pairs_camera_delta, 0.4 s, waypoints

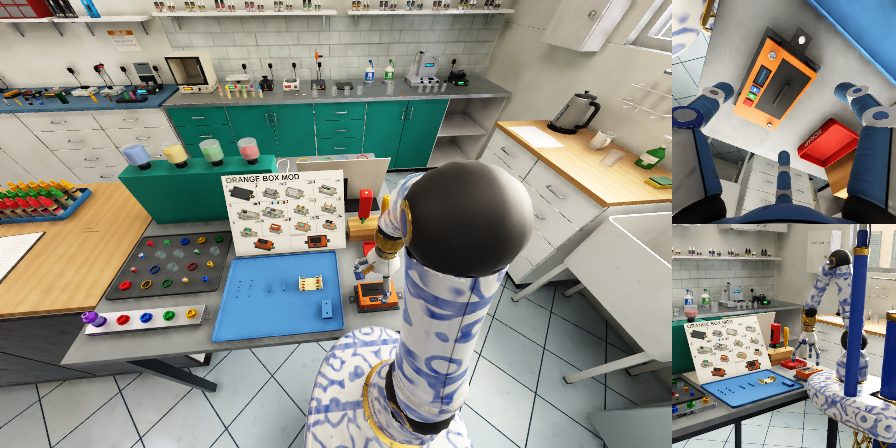R 131 171 701, 0 67 74, -14 -73 67, 122, tips 0 -69 147, 60 35 147, -59 34 147. Base. Camera 717, 0 -68 -73

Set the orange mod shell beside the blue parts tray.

position x=+1 y=+38 z=+35 rotation rx=-0.1 ry=+1.7 rz=+1.9 grip=+1 thumb thumb_x=+0 thumb_y=-1 thumb_z=+0 index index_x=+0 index_y=+0 index_z=+0 middle middle_x=+0 middle_y=+0 middle_z=+0 | base forward=+0 left=+0 turn_left=+0.0
